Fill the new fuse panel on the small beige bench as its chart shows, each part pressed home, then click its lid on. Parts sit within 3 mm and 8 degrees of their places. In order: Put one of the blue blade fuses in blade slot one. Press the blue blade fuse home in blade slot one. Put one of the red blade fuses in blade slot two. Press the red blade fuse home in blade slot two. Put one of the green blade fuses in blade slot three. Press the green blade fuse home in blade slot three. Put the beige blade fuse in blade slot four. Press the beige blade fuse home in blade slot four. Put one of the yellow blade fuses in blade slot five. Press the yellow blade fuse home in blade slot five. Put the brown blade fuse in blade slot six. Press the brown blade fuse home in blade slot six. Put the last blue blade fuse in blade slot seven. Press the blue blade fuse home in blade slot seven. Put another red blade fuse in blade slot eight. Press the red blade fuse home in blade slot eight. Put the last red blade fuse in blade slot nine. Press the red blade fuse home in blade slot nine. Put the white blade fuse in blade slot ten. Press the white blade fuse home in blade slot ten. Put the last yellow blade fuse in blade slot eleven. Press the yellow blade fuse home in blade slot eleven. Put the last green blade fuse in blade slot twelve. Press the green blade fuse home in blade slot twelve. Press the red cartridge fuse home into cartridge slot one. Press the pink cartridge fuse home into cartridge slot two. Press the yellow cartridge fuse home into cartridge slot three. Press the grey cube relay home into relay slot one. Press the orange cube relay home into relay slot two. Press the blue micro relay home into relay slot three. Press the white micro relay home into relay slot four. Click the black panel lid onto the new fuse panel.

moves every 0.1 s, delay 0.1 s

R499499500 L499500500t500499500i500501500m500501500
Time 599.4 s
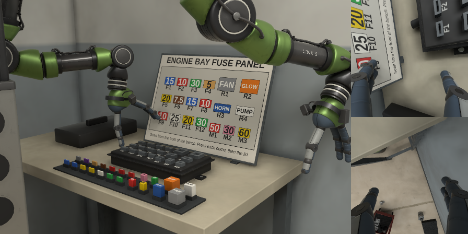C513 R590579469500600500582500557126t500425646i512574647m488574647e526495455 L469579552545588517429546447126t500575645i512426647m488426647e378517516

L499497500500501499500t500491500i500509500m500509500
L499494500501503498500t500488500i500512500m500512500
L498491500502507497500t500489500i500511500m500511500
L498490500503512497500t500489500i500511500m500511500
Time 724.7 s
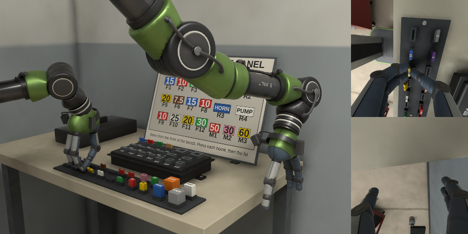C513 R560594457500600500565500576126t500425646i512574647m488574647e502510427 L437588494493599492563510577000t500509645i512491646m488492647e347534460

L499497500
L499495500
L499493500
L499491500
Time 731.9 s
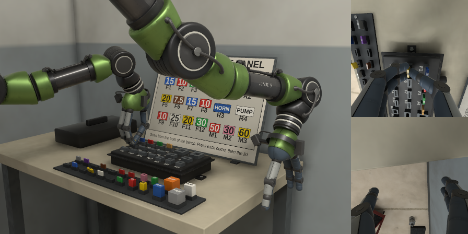C513 R561594457500600500565500576126t500425646i512574647m488574647e502510427 L468579522491599492568512572000t500506643i512490646m488492647e384533475

Lt500492497i500508497m500508497
Lt500499500i500501500m500501500
Lt500501500i500499500m500499500
L498501500t500503500i500497500m500497500
Li500497499
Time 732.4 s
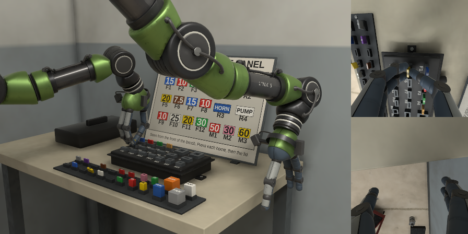C513 R560594457500600500565500576126t500425646i512574647m488574647e502510427 L468579522491599492568512572003t500509644i512488647m488490648e384532475

Lt500502500
Li500499500
hold
L499498499t500502500m500498499
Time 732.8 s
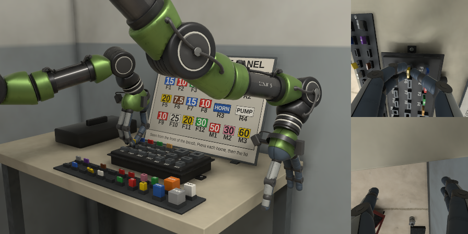C513 R561594457500600500565500576126t500425646i512574647m488574647e502510427 L468579522491599492568512572006t500510644i512486646m488488647e384533475

L499494499t500503501
L499491499501499499500t500503501
L498490500504497496500
L498490499506495494500t500502501
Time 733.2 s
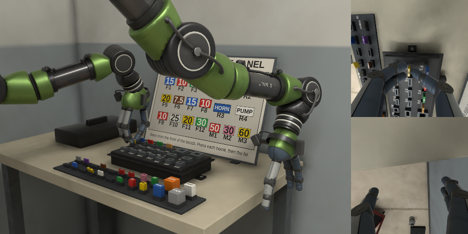C513 R561594457500600500565500576126t500425646i512574647m488574647e502510427 L468577522492599493567511573010t500513645i512486647m488487646e384533475

L497488498507494493500
L497489498506494494500
L498493498504496496500
L499497499
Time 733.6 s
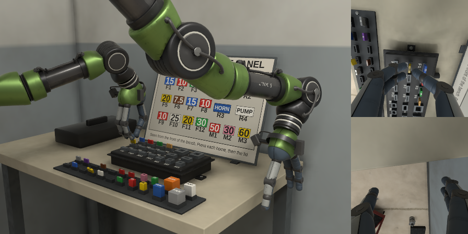C513 R560594457500600500565500576126t500425646i512574647m488574647e502510427 L468574522499600500563501578011t500514645i512486647m488486646e380534472

hold
hold
hold
hold
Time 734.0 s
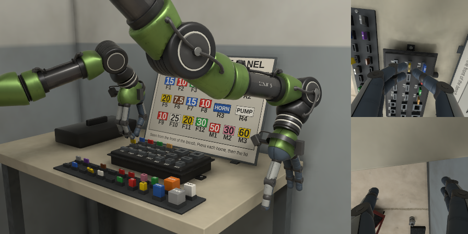C513 R561594457500600500565500576126t500425646i512574647m488574647e502510427 L468574522500600500563500578011t500514645i512486647m488486646e380534472

L498500499t500495500i500505500m500505500
L497501498
L497503499t500495500i500505500
L498504499t500495500i500505500m500505500
L499504500t500495500i500505500m500505500
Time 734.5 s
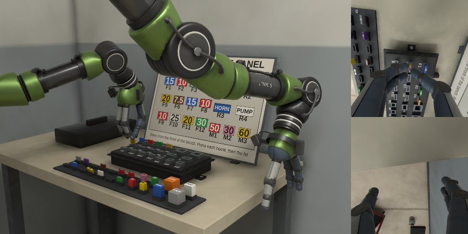C513 R560594457500600500565500576126t500425646i512574647m488574647e502510427 L467575521500600500563500578002t500510645i512491647m488491646e379534472

L499503500t500498500i500502500m500502500
L499503500t500493497i500506498m500505498
L499504500t500485492i500513494m500512494
L499505500t500477486i500519490m500518490
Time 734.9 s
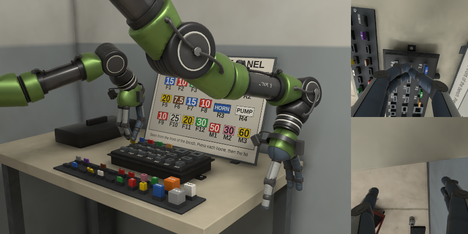C513 R560594457500600500565500576126t500425646i512574647m488574647e502510427 L467576522500600500563500578000t500505645i512494647m488495646e379534472

L498506500t500478486i500520489m500518490
L498507500
L498508500
L498509500
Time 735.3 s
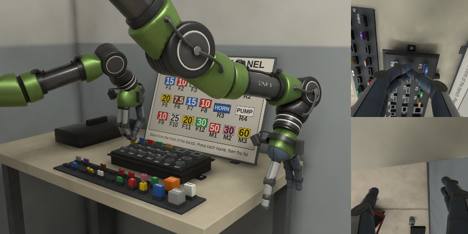C513 R560594457500600500565500576126t500425646i512574647m488574647e502509427 L467576522500600501563500578000t500503644i512496646m488496645e379534472

L498510500
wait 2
L498510500
L498511500
L498512500
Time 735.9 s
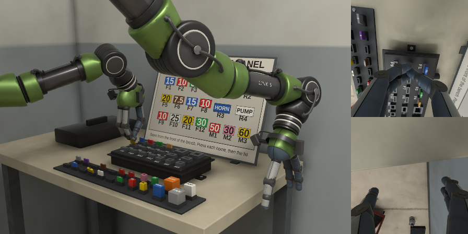C513 R560594457500600500565500576126t500425646i512574647m488574647e503509427 L467576522500600501563499578000t500503643i512496646m488496645e379534472

L498513500
L498514500
L497515500
L497516500
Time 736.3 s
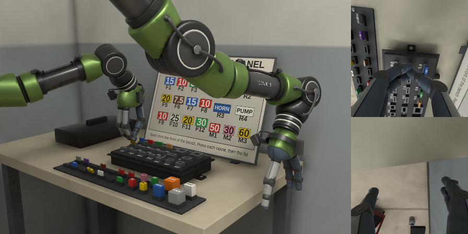C513 R560594456500600500565500576126t500425646i512574647m488574647e503509427 L468576522500600501563499578000t500503643i512496645m488496645e379534472

hold
L497514499
hold
hold
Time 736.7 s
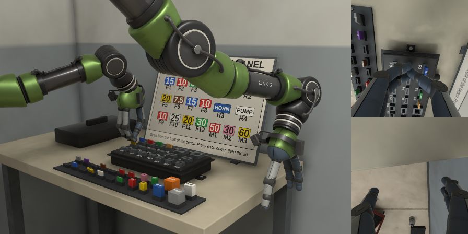C513 R560594457500600500565500576126t500425646i512574647m488574647e503509427 L468577522501600501563499578000t500503643i512496645m488496645e379534472

hold
L497509499
L498505499
L498502499
L498498499
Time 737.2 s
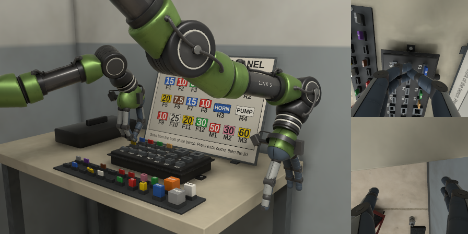C513 R560594457500600500565500576126t500425646i512574647m488574647e503509427 L468577522500600501563499578000t500503644i512496645m488496645e379534472

L498494499
L498491499t500479487i500518491m500517492
L499490499t500486492i500512494m500511495
L499489499t500500498i500500498m500500499
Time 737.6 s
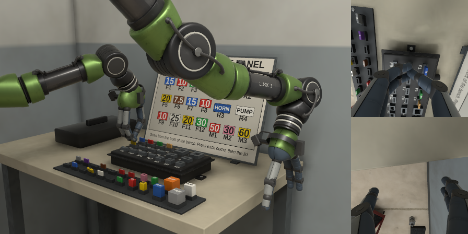C513 R561594457500600500565500576126t500425646i512574647m488574647e502510427 L468576522499600500563500578000t500502643i512497646m488497645e379534472

Lt500512503i500490501m500490501
Lt500513503i500489502m500490502
Li500491502m500491502
hold
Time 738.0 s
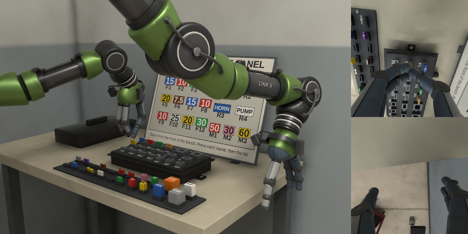C513 R560594457500600500565500576126t500425646i512574647m488574647e502510427 L468574522500600500563500578005t500511645i512489646m488490646e380534472

hold
hold
hold
L496500496
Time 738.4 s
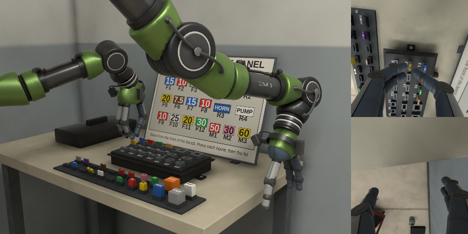C513 R561594457500600500565500576126t500425646i512574647m488574647e502510427 L468574522500600500563500578011t500515645i512487647m488487647e380534472

L493500491500499500500
L488500483499494500500
L483499476498489500500i500501500m500501500
L479499470498483500500t500496499i500503499m500503499
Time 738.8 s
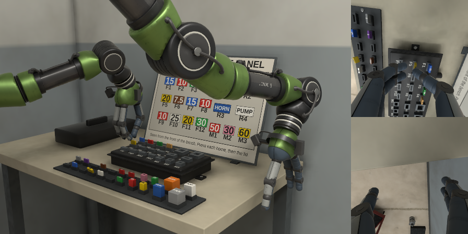C513 R561594457500600500565500576126t500425646i512574647m488574647e502510427 L466574518500600500560501580011t500515645i512487647m488487647e378534471

L476499465497480501500t500498500i500502500m500502500
L475500463497478501500t500497499i500503499m500503499
L475501464496477501500t500500501i500500501m500500501
L477507467496476501500i500499500m500499500
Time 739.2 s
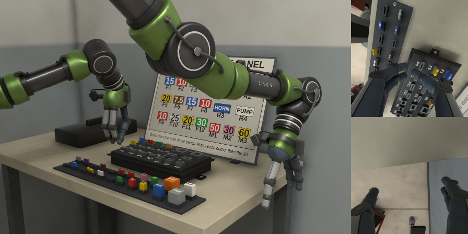C513 R560594457500600500565500576126t500425646i512574647m488574647e502510427 L457574505500600496537504593006t500512645i512489646m488489646e370535466

L480512472496476501500i500499500m500499500
L485518479496476502500
L490521486496477502500
L494519493496479501500
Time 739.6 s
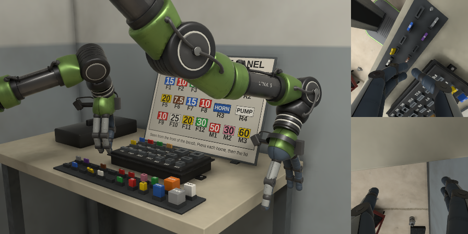C513 R560594457500600500565500576126t500425646i512574647m488574647e502510427 L452579497500600491510509599007t500513646i512488646m488488646e367535465

L497515497497482501500
L498510499498488501500
L498506500
L499503500t500500499
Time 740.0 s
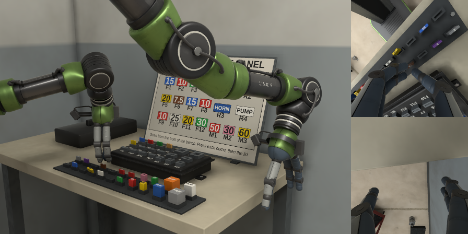C513 R561594457500600500565500576126t500425646i512574647m488574647e502510427 L452583496501599488494512599007t500513646i512488646m488488646e368535466

hold
hold
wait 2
L499502500
L499506500
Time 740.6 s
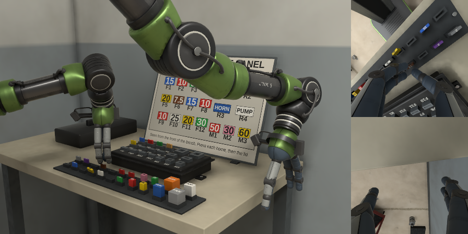C513 R560594457500600500565500576126t500425646i512574647m488574647e502510427 L452584496501599488493512599007t500513645i512488646m488488646e369535466

L499508500
L498509500
L498507500
L498505500
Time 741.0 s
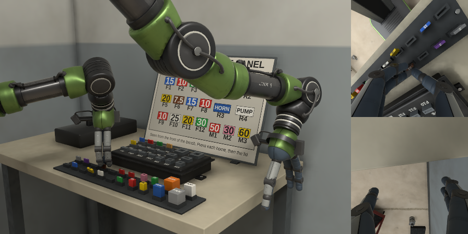C513 R561594457500600500565500576126t500425646i512574647m488574647e502510427 L452587496501599488493512599007t500513645i512488646m488488646e368535466

L499503500
hold
L499500499
Lt500497500i500504500m500504500
